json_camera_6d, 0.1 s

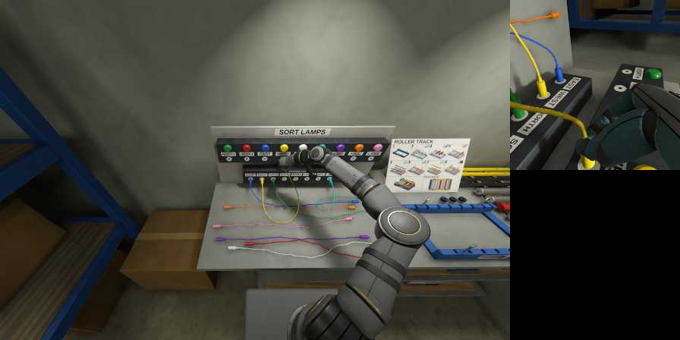R 134 -27 809, -1 6 100, -100 1 -1, 0, tips 15 31 104, 14 45 105, 5 37 58. Base. Head 0 42. Camera 741, 0 -75 -66
{"arm": {"position": [0.134, -0.027, 0.809], "rotation": [0.010, 0.998, -0.065, -1.000, 0.010, -0.009], "gripper": 0.000, "thumb": [0.015, 0.031, 0.104], "index": [0.014, 0.045, 0.105], "middle": [0.005, 0.037, 0.058]}, "base": [0.000, 0.000, 0.000], "head": [0.001, 0.725]}

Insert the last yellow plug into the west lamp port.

{"arm": {"position": [0.135, -0.030, 0.812], "rotation": [0.007, 0.998, -0.061, -1.000, 0.007, -0.007], "gripper": 0.000, "thumb": [0.013, 0.037, 0.102], "index": [0.015, 0.039, 0.103], "middle": [0.005, 0.037, 0.056]}, "base": [0.000, 0.000, 0.000], "head": [0.002, 0.725]}
